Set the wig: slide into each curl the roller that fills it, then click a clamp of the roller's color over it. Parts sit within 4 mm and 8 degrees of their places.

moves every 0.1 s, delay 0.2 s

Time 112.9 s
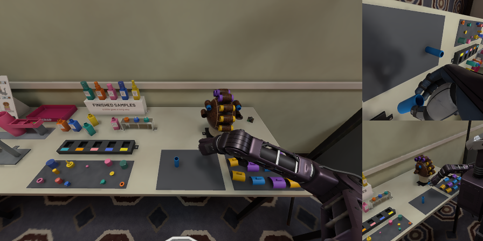C542 R531613339521558578413547488016t512524604i520553605m505552605r491535547l481535543e598584279 E500542

R498495512514491489500
R498494512514491489500m500494498
R498495512513491489500
R499495512513491488500
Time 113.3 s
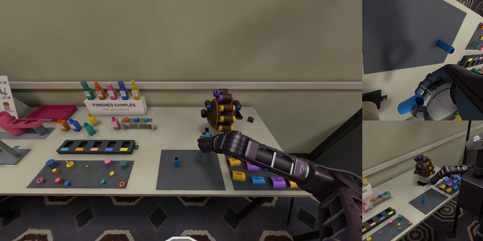C542 R530610345517539591423563488015t512525604i520553605m505552605r492536547l481535542e597584280 E500542

R499495512513491488500
R499494512513492488500
R499494513513492489500
R500494516513492489500
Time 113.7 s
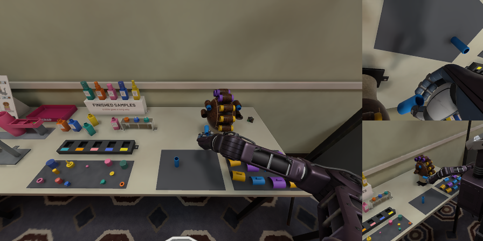C542 R530607351509516598438578493015t512525604i520553605m505552605r492536547l481535542e597584281 E500542

R501495517511493490500
R500496515507496494500
R499498510
R499499505
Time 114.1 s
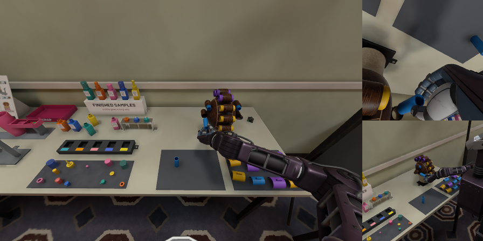C542 R530605357501501600449586500015t512525604i520553605m505552605r492536547l481535542e596584282 E500542

hold
R499500500
hold
R499500500
R500499502500499499500
R500499505500498499500
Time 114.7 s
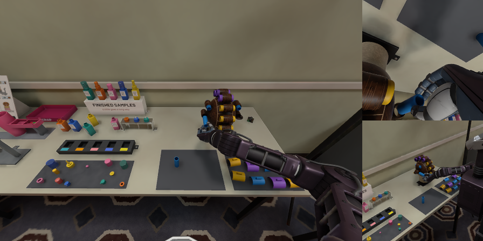C542 R530605360501500600450586500015t512525604i520553605m505552605r492536547l481535542e596583283 E500542

R500499509
R499499512
R499500516
R499500519
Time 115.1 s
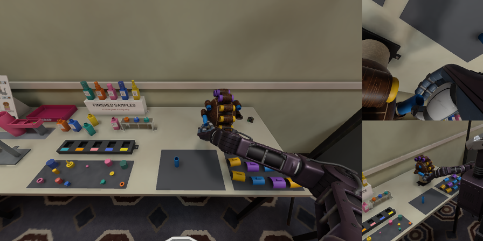C542 R530605362499500600450587499015t512525604i520553605m505552605r492536547l481535542e595583283 E500542

R499499520
R499499519t501511497i499494498
R499499516
R499500511
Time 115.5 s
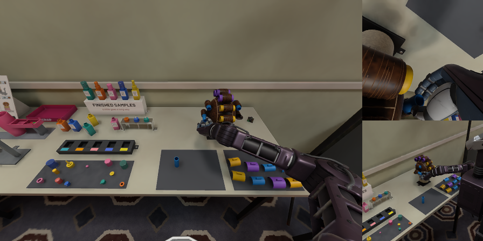C542 R530605369499500600450587499015t512525604i520553605m505552605r492536547l481535542e593582287 E500542

R500499506t501509497i499496498m500495498
hold
Rt501511497i499495499
Rt501512497i499494499m500494498
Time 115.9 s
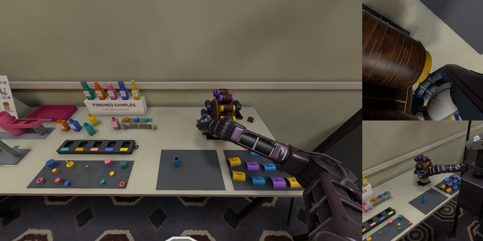C542 R530605374499500600450587499015t512524604i520553605m505552605r492536547l481535542e591581289 E500542

R499499501501500500500t501510498i499495499m500495499
Rt500503499i500498499m500498499
Rt500499500i500501499m500501500
Rt500497500i500503500m500504500
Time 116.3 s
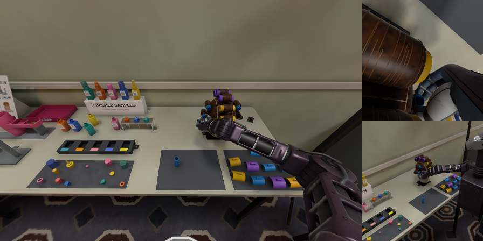C542 R530605375499500600450587499016t513524604i520553605m505552605r492536547l481535542e591582289 E500542

Ri500503500
hold
hold
hold
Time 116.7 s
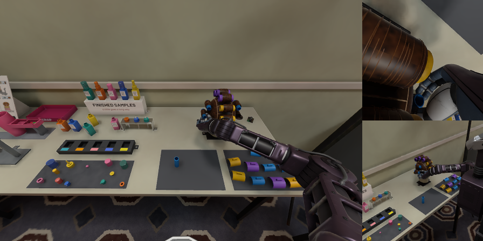C542 R530605375499500600450587500020t512522604i520555605m505553604r492536547l481535542e590582289 E500542

R499500499m500504502
R499500491499500501500
R498500482497501501500m500504501r500500501l500500501
R495502478492502504500t500499500i500501500m500502500r500498503l500499503
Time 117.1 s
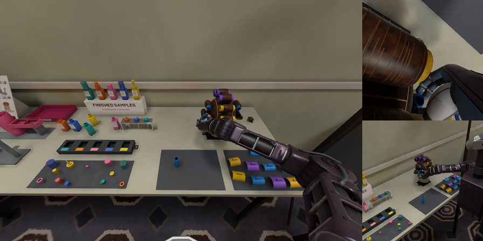C542 R530605375499500600450587500022t512521604i520556605m505555604r492536547l481535542e591582289 E500542

R491504479486503507500i500502500r500497504l501498505
R488504482483504509500r500499506l500499503
R488504485482505509500r500500504l501498503
R488504486482505508500l501499502
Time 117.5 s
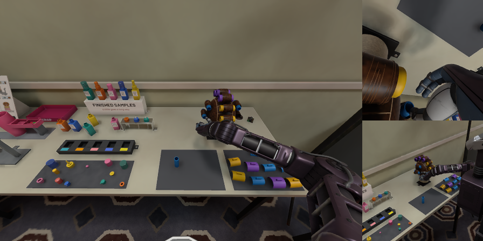C542 R529606367501511599445583491025t512521604i520557605m505559605r492534550l482534545e592581288 E500542

R488504486482505508500i500501501r500500502l501499502
R487504486483506508500
R486504487483506508500l500500501
R486504487483506508500
